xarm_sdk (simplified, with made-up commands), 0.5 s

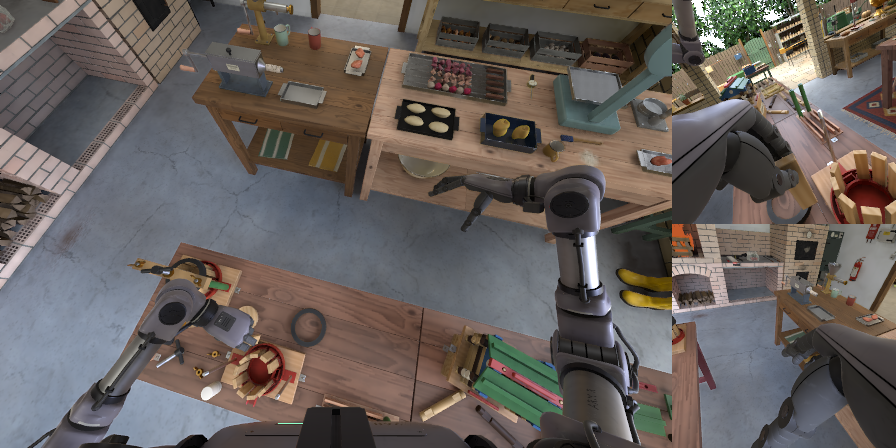R 461 -291 459, -25 42 -87, 86 52 0, 96, tips 15 -12 123, 26 105 124, 5 106 125, -16 106 122, -40 102 103. L 135 253 285, -32 -10 -94, 34 92 -21, 6, tips 15 -34 124, 21 -55 125, 5 -54 125, -12 -43 56, -28 -40 51. Base. Head 0 69. Camera 216 0 981, 36 0 -93, 0 -100 0
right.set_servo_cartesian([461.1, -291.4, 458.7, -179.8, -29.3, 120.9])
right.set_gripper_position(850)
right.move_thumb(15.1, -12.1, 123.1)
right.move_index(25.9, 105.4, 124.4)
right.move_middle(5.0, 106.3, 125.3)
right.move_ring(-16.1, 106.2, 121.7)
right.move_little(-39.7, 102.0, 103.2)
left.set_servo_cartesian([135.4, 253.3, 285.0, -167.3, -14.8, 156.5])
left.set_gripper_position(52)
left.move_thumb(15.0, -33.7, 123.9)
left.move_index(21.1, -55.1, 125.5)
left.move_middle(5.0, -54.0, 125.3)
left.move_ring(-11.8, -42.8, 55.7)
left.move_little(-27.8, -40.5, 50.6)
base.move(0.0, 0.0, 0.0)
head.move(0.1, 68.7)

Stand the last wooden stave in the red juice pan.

right.set_servo_cartesian([460.9, -291.4, 458.5, -179.8, -29.3, 120.9])
right.move_thumb(15.0, -12.0, 123.1)
left.set_servo_cartesian([99.2, 222.0, 271.8, -160.0, -11.4, 155.0])
left.set_gripper_position(0)
left.move_thumb(16.9, -52.6, 117.2)
left.move_index(20.2, -44.5, 121.4)
left.move_middle(5.0, -44.8, 120.3)
left.move_ring(-11.6, -42.4, 56.0)
left.move_little(-27.4, -39.8, 51.3)
